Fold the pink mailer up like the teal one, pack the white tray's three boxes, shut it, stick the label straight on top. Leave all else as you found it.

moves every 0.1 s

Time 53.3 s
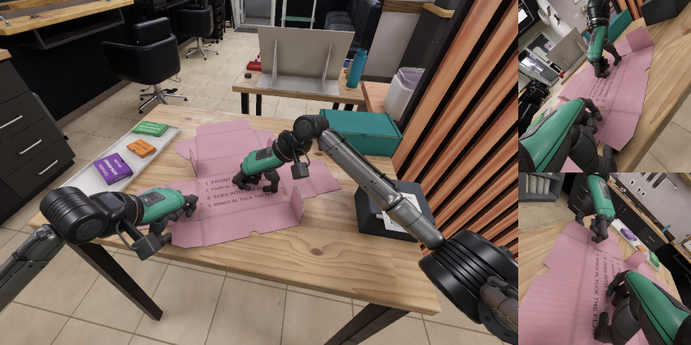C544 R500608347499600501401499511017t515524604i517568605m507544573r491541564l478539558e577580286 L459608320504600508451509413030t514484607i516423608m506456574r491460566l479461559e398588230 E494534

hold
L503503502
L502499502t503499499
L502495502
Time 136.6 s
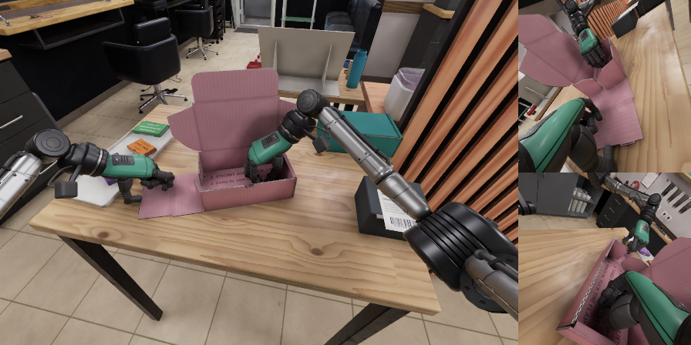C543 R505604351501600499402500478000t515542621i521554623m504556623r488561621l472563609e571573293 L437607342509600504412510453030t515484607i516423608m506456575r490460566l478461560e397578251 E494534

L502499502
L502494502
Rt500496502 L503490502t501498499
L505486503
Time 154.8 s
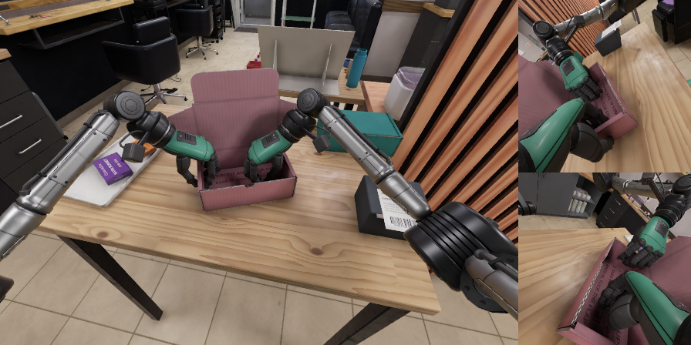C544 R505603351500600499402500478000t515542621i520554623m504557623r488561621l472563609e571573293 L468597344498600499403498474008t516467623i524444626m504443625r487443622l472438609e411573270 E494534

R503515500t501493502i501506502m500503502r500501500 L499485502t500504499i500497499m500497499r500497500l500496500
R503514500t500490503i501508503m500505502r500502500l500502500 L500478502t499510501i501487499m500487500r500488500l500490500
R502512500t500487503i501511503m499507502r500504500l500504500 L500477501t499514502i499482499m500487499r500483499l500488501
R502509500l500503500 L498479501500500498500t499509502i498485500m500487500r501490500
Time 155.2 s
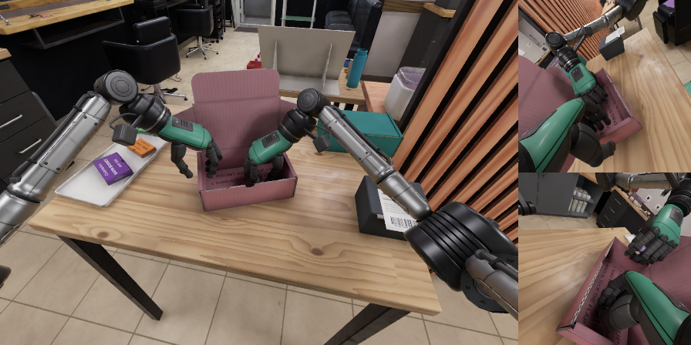C544 R505603351501600499402501478003t515539622i521555623m504559623r488564621l472566609e571572293 L467588344498600499403498474033t515478624i524429625m504431625r487429621l472427609e411571272 E494534

R502505500t500483504i500515503m499510503r500503500l500503500 L484487499501501493500t500503501i497495500m500495500r500496500l500496500
R502499500t500484503i500515503m500509503 L471494497501502488500
R501488500t500486502i500513502m500508502 L475501497501502490500
R500476500i500509501 L490503499
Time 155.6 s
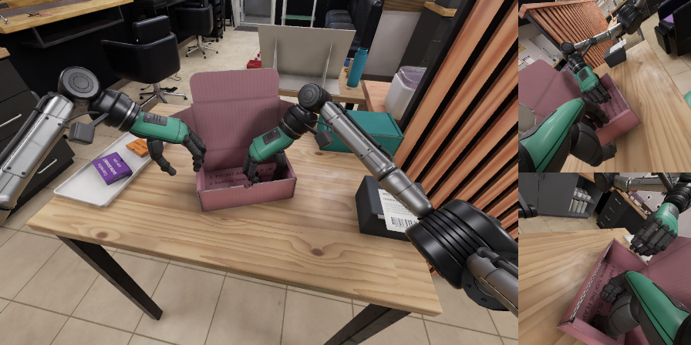C544 R506600350502600499402501478033t515522625i521571626m504569626r488566621l472568609e572572292 L460585342511599501403511477037t515479624i522427625m504427625r487427621l473425609e406571267 E494534

R500467500t500502500i500499500m500499500
R501467499t500506499i500494499m500497499e501485508
R500468500m500496499
R502471501t500499500i500501500m500502500r500505500l500504500
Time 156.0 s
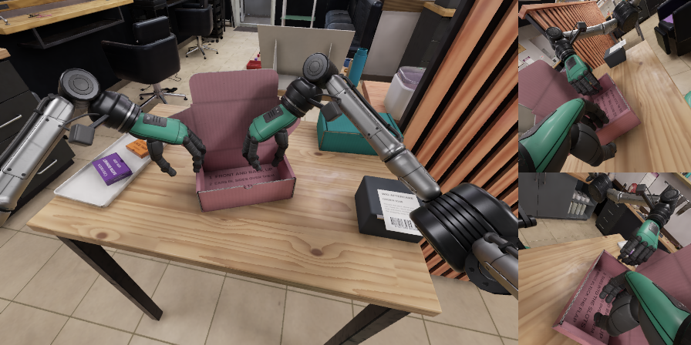C544 R506586351502600499402502478025t515527624i521567625m504567625r488566621l472568609e571566295 L460585342511599501403511477037t515479624i521427625m504427625r487427621l472425609e406572267 E494534

R512481504499500502500t500495500i500505500m500506500r500507500l500507500
R525492508499500504500i500505500
R536499512498500506500t500497500
R540499513498499507500
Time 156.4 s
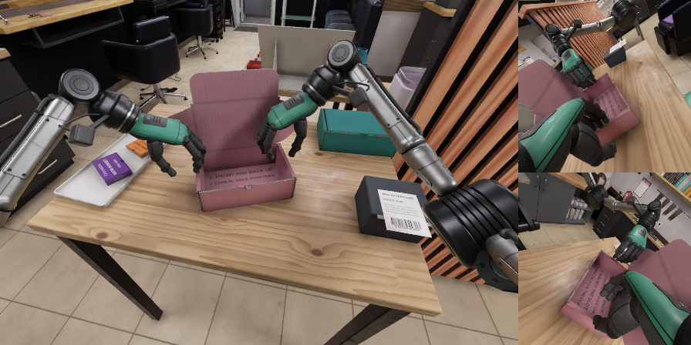C544 R516582354495600497403495478036t515522624i521572625m504573625r487573621l473575609e575564296 L460585342511599501403511477037t515479624i521427625m504427625r487427621l472425609e406572266 E494534

R537499511498499506500
R529501509499500504500
R517507505
R506513502
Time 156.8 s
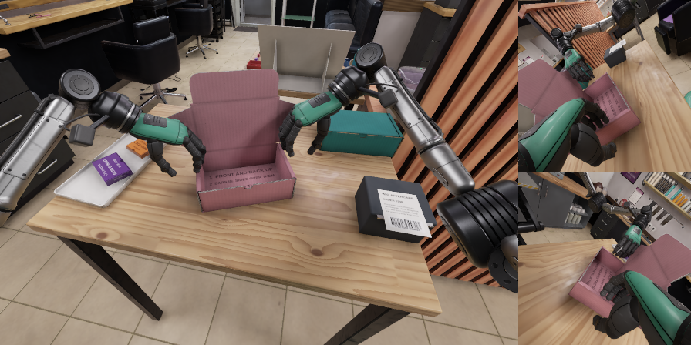C544 R526584358490599496403489478036t515521624i521572625m504573625r487573621l473575609e579563295 L460585342511599501403511477037t515479624i521427625m504427625r487427621l472425609e406572266 E494534

R500511500500500500500
hold
hold
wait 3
R500500499 L499500498
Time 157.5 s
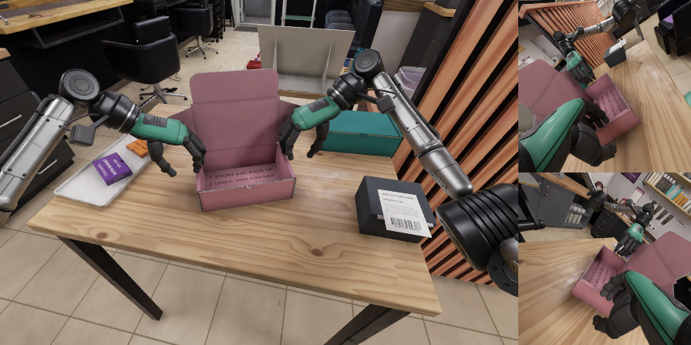C544 R526586358490599496403489478036t515521624i521572625m504573625r487573621l473575609e579564294 L460586342511599501403511477037t515479624i521427625m504427625r487427621l472425609e406572266 E494534

R501499498 L499499497
hold
hold
hold
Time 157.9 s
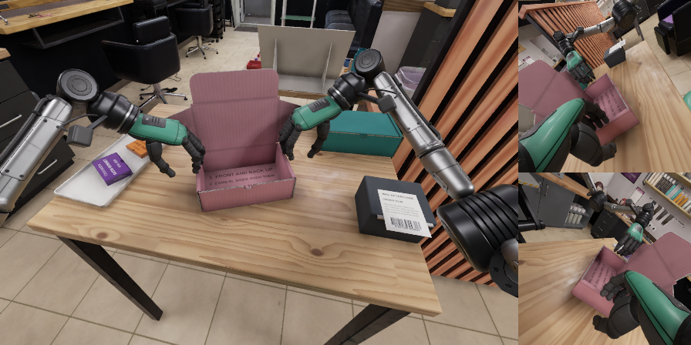C544 R526585357490599496403489478036t515521624i521572625m504573625r487573621l473575609e580564294 L459585342511599501403511477037t515479624i521427625m504427625r487427621l472425609e405572266 E494534

R495501500 L502501503
R491502500 L504502505
R493505500 L503505504
R498507501 L501507501
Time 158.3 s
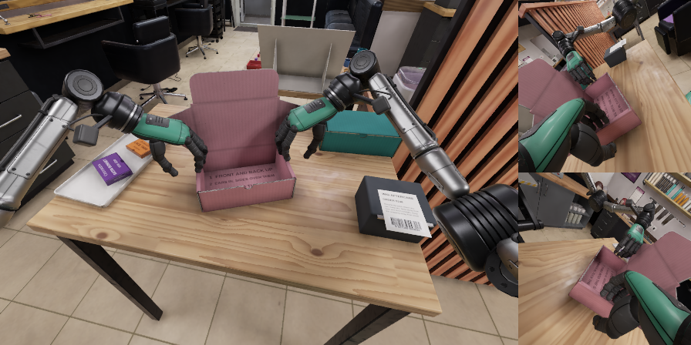C544 R524586357490599496403489478036t515521624i521572625m504573625r487573621l473575609e578565294 L460586343511599501403511477037t515479624i521427625m504427625r487427621l472425609e406572267 E494534

R500508500 L500508500
R501510500 L500510500m500500501
R501511501 L499511500
R501512501 L499511500m500499502
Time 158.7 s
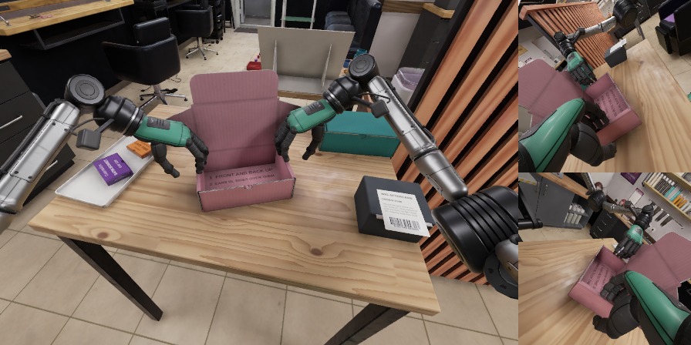C544 R524587358488599497403488478036t515521624i521572625m504572624r487573621l473575609e578565295 L461587344512599502404512477036t515479624i521427625m504428623r487427621l472425609e406573267 E494534

Li499500500m500499503
hold
Ri500501501m501501502 Lm501499504
Li500500501
Rt500498500i500503501m501503502r500502500l500502500 Lt500502500i500498501m501496504r500497500l500498500
Li500498500m501495504
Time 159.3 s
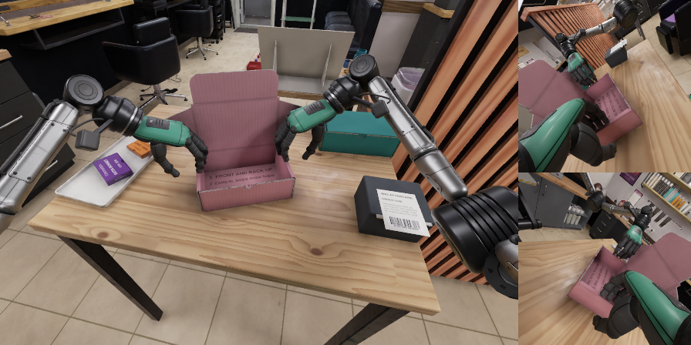C544 R524587358487599497403487478037t515521624i521572625m504573625r487573621l473575609e578565295 L461587344513599503404513477037t515479624i521427626m504428624r487427622l473424609e406573267 E494534

R501510501t500497500i500504500m500504502r500502500l500502500 L499510500t500503500m501494504l500498500
R501508501t500497500i500506500m500506502r500503500l500503500 L500508500t500503500i500497500m500492504r500498500l500497500
R500505500t500498500r500502500l500502500 L500505500i500498500m500492503l500498500
R500495500t500497500m500508502r500503500l500502500 L500496500t500503500i500498500m500490503r500498500l500498500
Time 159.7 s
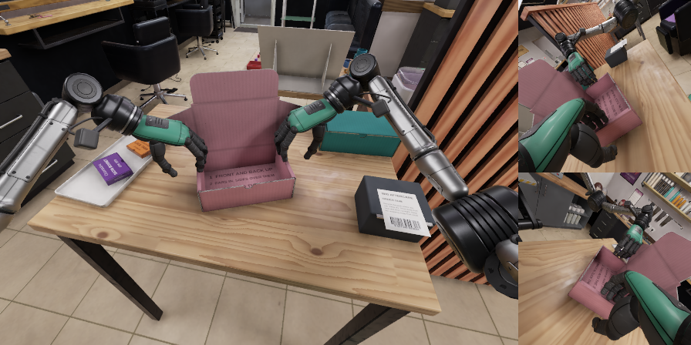C544 R524587358488599496403488478043t515518624i521578625m504574625r487577621l473579609e578565294 L460586343512599502404512476042t515482624i521424626m504427625r487424622l473421609e406573267 E494534

R500484500m500509502l500502500 L500485500498500502500t500501500m500490503
R502473499499504499500t500493500i500505500m500511500r500507500l500507500 L499474498498496501500t500506500i500494500m500489500r501493500l500496500
R505470497499509499500t500492500i500507500m500506499r500508500l500508500 L497470495498492500500t500508500i500492500m500495498r501491500l500492500
R508478494498514499500m500502499l500506500 L495478492497487499500i500493500m500498498r500493500
